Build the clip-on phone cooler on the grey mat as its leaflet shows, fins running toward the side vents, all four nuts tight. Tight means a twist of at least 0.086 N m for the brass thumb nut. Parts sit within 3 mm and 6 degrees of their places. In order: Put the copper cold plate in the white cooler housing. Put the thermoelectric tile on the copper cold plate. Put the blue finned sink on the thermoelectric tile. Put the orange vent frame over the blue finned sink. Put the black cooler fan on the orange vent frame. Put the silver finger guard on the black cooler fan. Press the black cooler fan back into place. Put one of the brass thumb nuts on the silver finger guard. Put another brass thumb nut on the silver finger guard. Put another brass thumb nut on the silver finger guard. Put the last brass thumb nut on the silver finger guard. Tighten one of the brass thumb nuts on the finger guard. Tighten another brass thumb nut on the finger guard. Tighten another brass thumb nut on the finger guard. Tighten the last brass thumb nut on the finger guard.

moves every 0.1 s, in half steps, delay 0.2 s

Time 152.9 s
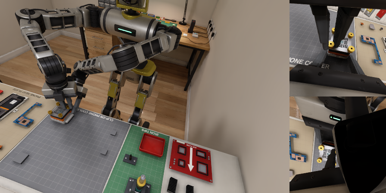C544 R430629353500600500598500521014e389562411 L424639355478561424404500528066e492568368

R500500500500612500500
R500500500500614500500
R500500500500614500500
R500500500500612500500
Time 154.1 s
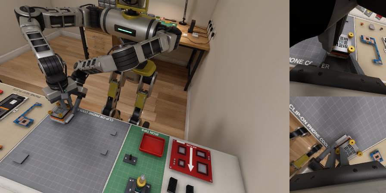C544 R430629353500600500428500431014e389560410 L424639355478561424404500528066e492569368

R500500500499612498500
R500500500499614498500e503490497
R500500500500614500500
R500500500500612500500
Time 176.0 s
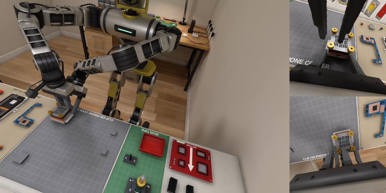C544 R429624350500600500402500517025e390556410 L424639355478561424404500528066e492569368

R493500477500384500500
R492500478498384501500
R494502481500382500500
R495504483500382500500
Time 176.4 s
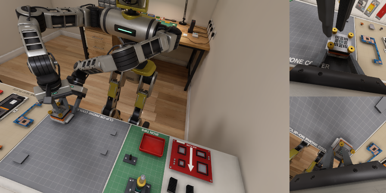C544 R428624346500600500416500445025e392559408 L424639355478561424404500528066e492569368

R495504486500384500500
R495504488500384500500
R498506491500382500500
R500508494500382500500
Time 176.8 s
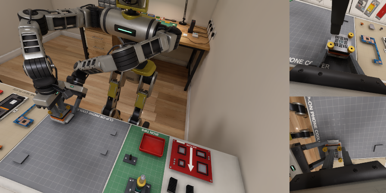C544 R427625342500600500497500400025e394561406 L424639355478561424404500528066e492569368

R500510497500382500500e503502497
R499510498500384500500
R499508498500384500500
R500508500500384500500
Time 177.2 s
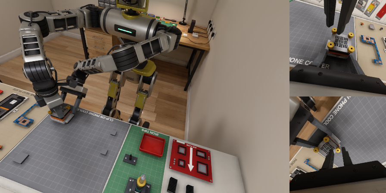C544 R427626341500600500567500426025e395563405 L424639355478561424404500528066e492568368

R498510501500382500500
R498510501500390500500
R500504500500430500500
hold
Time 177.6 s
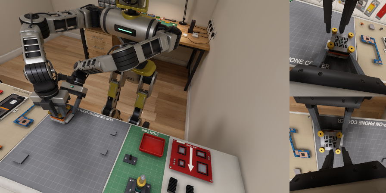C544 R427628341500600500600500502025e395564405 L424639355478561424404500528066e492568368

hold
hold
R502500499500506500483
R502500499500518500500
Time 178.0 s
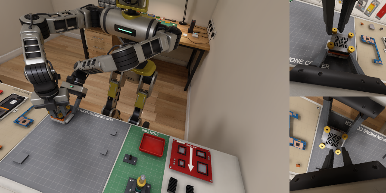C544 R427629341500600500595500532025e395565405 L424639355478561424404500528066e492568368

R502500499500554500500
R500500500500590500500
R500500500500608500500
R500500500500612500500e502492499 Le500498500
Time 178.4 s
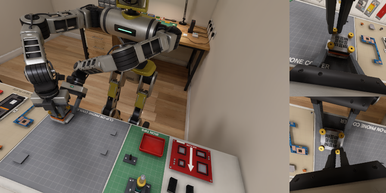C544 R427629341500600500599500514014e395565405 L424639355478561424404500528066e492568368

R500500500500612500500
R500500500500612500500
R500500500500614500500
R500500500500614500500
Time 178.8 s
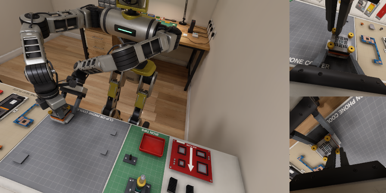C544 R427629341500600500572500431013e395564405 L424639355478561424404500528066e492568368

R500500500500612500500
R500500500500612500500
R500500500500614500500
R500500500500614500500e502492499
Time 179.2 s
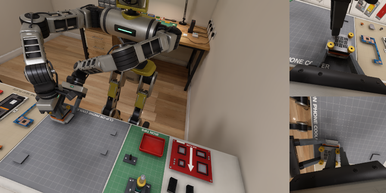C544 R427629341500600500498500400013e395564405 L424639355478561424404500528066e492568368

R500500500500612500500
R500500500500612500500
R500500500500612500500
R500500500500612500500
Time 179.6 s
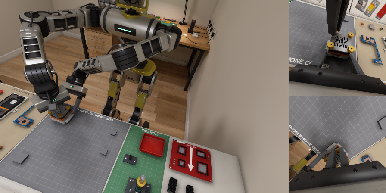C544 R427629341500600500425500434013e395562405 L424639355478561424404500528066e491568368

R500500500500614500500
R500500500500614500500
R500500500500612500500e503490497
R500500500500612500500
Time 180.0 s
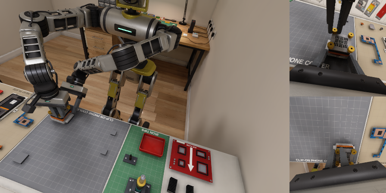C544 R427629341500600500400500501013e395562405 L424639355478561424404500528066e491568368

R500500500500612500500
R500500500500612500500
R500500500500614500500
R500500500500614500500
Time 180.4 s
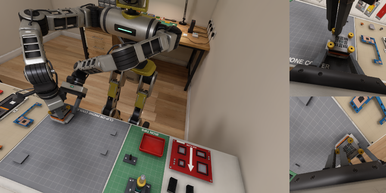C544 R427629341500600500441500581013e396560405 L424639355478561424404500528066e491568368

R500500500500612500500
R500500500500612500500e504486499
R500500500500612500500
R500500500500606500500
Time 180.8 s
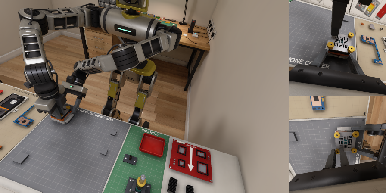C544 R427629341500600500520500598013e396560405 L424639355478561424404500528066e491568368

R500500500500568500500
hold
hold
hold
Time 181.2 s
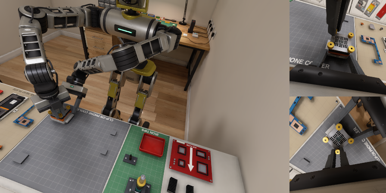C544 R427629341500600500572500569013e397557404 L424639355478561424404500528066e492568368

R500500500500494500511
R500500500500482500500
R500500500500446500500
R500500500500410500500
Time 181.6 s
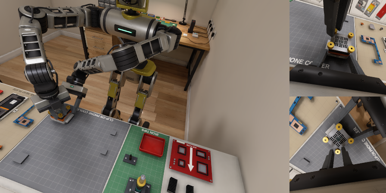C544 R427629341500600500570500571024e397557404 L424639355478561424404500528066e492568368

R500500500500390500500
R500500500500386500500
R500500500500386500500
R500500500500386500500
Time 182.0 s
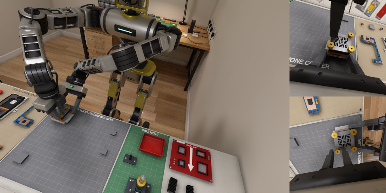C544 R427629341500600500512500599024e396559405 L424639355478561424404500528066e492568368

R500500500500386500500
R500500500500386500500
R500500500498386501500
R500500500498386501500
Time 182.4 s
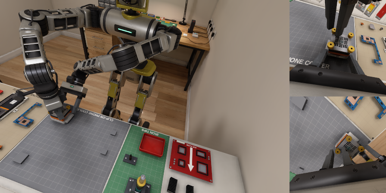C544 R427629341500600500442500582024e396561405 L424639355478561424404500528066e492568368

R500500500500386500500
R500502500500388500500
R499502498500388500500e502498499
R500500500500386500500
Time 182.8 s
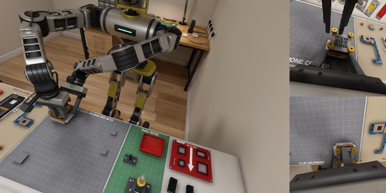C544 R427629341500600500400500502024e395562405 L424639355478561424404500528066e492568368

R500498500500386500500
R500500500500386500500
R500500500500386500500
R500500500500386500500
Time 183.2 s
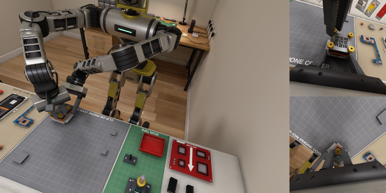C544 R427629341500600500432500427024e395562405 L424639355478561424404500528066e492568368

R500500500500386500500
R500500500500386500500
R500500500500386500500
R500500500500386500500
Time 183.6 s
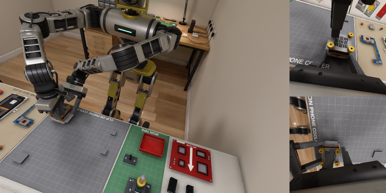C544 R427629341500600500498500400024e395563405 L424639355478561424404500528066e492568368

R500500500500388500500
R500500500500388500500
R500500500500386500500
R500500500500394500483
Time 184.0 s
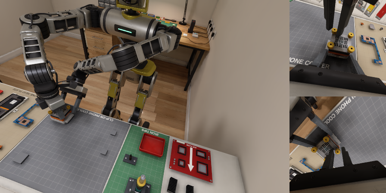C544 R427629341500600500580500439024e395564405 L424639355478561424404500528066e492568368

R500500500500438500500
R500500500501492502500e502494499
R500500500501550502500e503490497 Le500498500
R500500500500592500500
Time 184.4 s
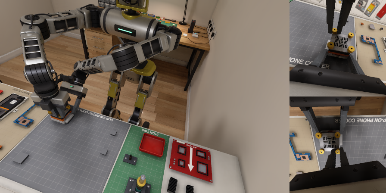C544 R427629341501600500600499493014e395565405 L424639355478561424404500528066e492568368

R500500500500610500500
R500500500500614500504
R500500500500614500500
R500500500500614500500
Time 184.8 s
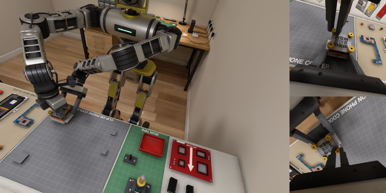C544 R427629341500600500575500434013e395564405 L424639355478561424404500528066e491568368

R500500500500614500500
R500500500500614500500
R500500500500614500500
R500500500500614500500e503490497
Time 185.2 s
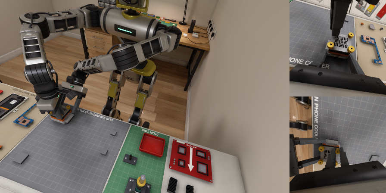C544 R427629341500600500501500400014e395564405 L424639355478561424404500528066e491568368

R500500500500614500500
R500502500500614500500
R500500500500612500500
R500500500500612500500
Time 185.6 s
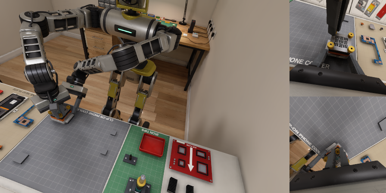C544 R427629341500600500426500433014e395562405 L424639355478561424404500528066e491568368

R500500500500614500500
R500502500500614500500
R500500500500614500500
R500500500500614500500
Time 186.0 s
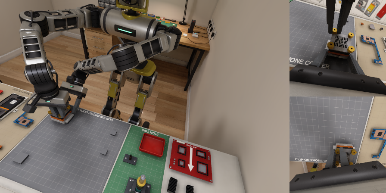C544 R427629341500600500400500509014e395562405 L424639355478561424404500528066e491568368

R500500500500614500500e503492497
R500502500500614500500
R500500500500614500500
R500500500500614500500
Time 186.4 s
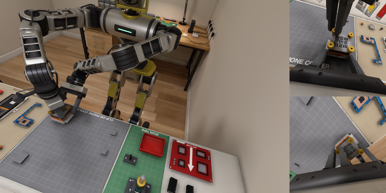C544 R427629341500600500440500580014e396561405 L424639355478561424404500528066e491568368

R500502500500614500500
R500502500500614500500e503488500
R500500500500614500500
R500500500500606500500
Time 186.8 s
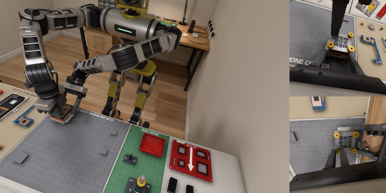C544 R427629341500600500509500600014e396560404 L424639355478561424404500528066e491568368

R500500500500566500500
R500500500500524500500
hold
hold
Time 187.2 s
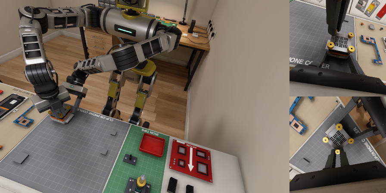C544 R427629341500600500572500569014e397558404 L424639355478561424404500528066e491568368

R500500500500494500511
R500500500500482500500
R500500500500446500500
R500500500500410500500
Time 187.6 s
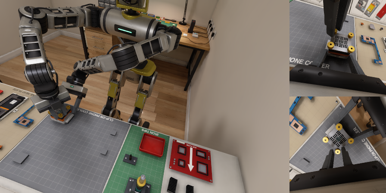C544 R427629341500600500570500571024e397558404 L424639355478561424404500528066e491568368

R500502500500390500500
R500502500500386500500
R500500500500386500500
R500500500500386500500
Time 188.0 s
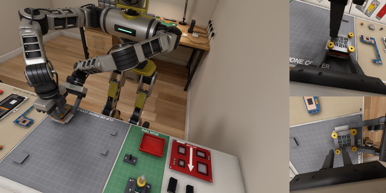C544 R427629341500600500512500599025e396559404 L424639355478561424404500528066e491568368

R500500500500386500500
R500500500500388500500
R500500500500388500500
R500500500500386500500
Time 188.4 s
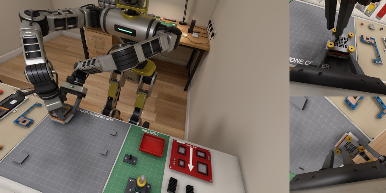C544 R427629341500600500434500575025e396561405 L424639355478561424404500528066e491568368

R500500500500386500500
R500500500500386500500e502496499
R499500498500386500500
R499500498500386500500
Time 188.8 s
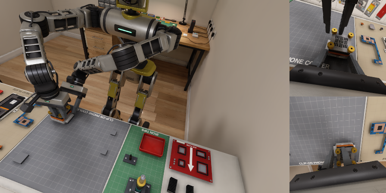C544 R427629341500600500400500502025e396562405 L424639355478561424404500528066e491568368

R500500500500386500500
R500500500500386500500
R500500500500386500500
R500500500500386500500
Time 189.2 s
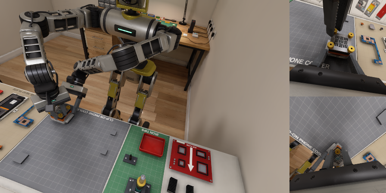C544 R427629341500600500432500427025e396562405 L424639355478561424404500528066e491568368

R500500500500386500500
R498500501500388500500
R498500501500388500500
R500500500500386500500
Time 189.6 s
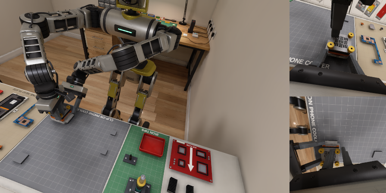C544 R427629341500600500498500400025e395563405 L424639355478561424404500528066e491568368

R502500499500386500500
R500500500501386502500
R500500500501386502500
R500500500500394500483
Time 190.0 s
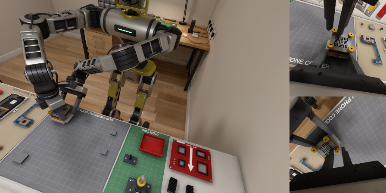C544 R427629341500600500580500439025e395565405 L424639355478561424404500528066e491568368

R500500500500438500500
R500500500500492500500e501494502
R500500500500550500500e502492499
R500500500500592500500
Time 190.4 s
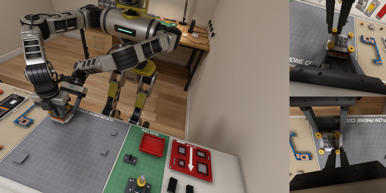C544 R427629341500600500600500493014e395565405 L424639355478561424404500528066e491568368

R500502500500610500500
R500502500500614500500
R500502500500614500500
R500500500500614500500
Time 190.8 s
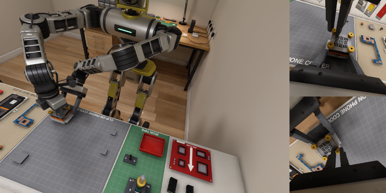C544 R427629341500600500575500434014e395564405 L424639355478561424404500528066e491568368

R500502500500614500500
R500502500500614500500e500492500 Le502500499
R500502500500614500500
R500502500500614500500
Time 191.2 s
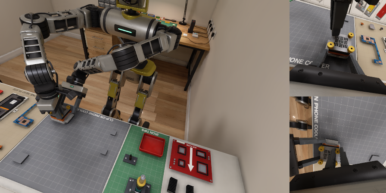C544 R427629341500600500501500400014e395564405 L424639355478561424404500528066e491568368

R500502500500614500500
R500502500500614500500
R500502500500614500500
R500500500500614500500
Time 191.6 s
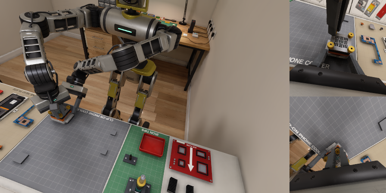C544 R427629341500600500434500425014e395563405 L424639355478561424404500528066e492568368

R500502500500614500500
R500502500500614500500e503492497
R500502500500614500500
R500502500500614500500
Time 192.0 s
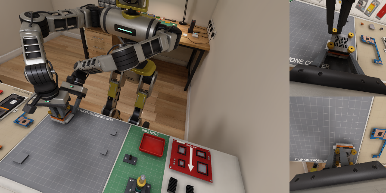C544 R427629341500600500400500510014e395562405 L424639355478561424404500528066e492568368

R500502500500612500500
R500502500500612500500
R500502500500614500500
R500502500500614500500
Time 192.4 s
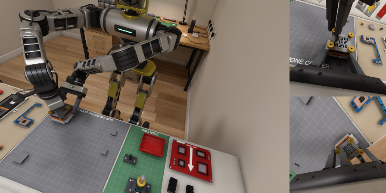C544 R427629341500600500440500580014e396561405 L424639355478561424404500528066e492568368

R500502500500614500500
R500502500500614500500e503486500
R500502500500614500500
R500502500500606500500
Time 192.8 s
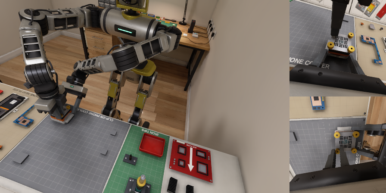C544 R427629341500600500520500598014e396560405 L424639355478561424404500528066e492568368

R500500500500568500500
hold
hold
hold
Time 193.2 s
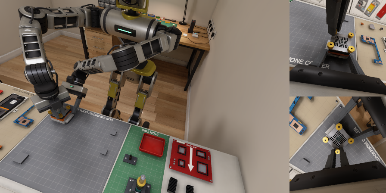C544 R427629341500600500571500570014e396558404 L424639355478561424404500528066e492568368

R500500500500494500511
R500500500500482500500
R500500500500446500500
R500500500500408500500
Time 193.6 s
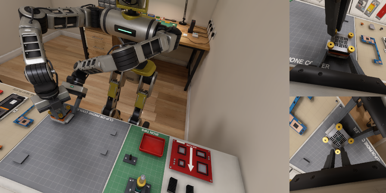C544 R427629341500600500570500571025e396558404 L424639355478561424404500528066e492568368

R499500498500390500500
R499500498500388500500
R500500500500386500500
R500502500498386501500
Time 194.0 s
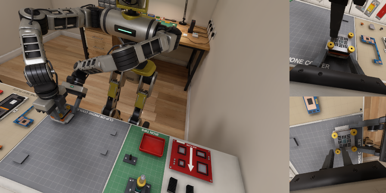C544 R427629341500600500512500599025e396559404 L424639355478561424404500528066e492568368

R500500500498386501500
R500500500500386500500
R500500500500386500500
R500500500500386500500
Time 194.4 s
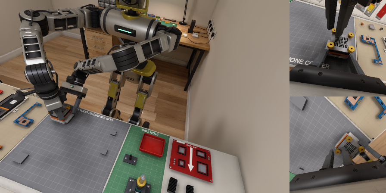C544 R427629341500600500434500575025e396561405 L424639355478561424404500528066e492568368

R500500500500386500500
R500502500500388500500e502496499
R500500500500388500500
R500498500500386500500
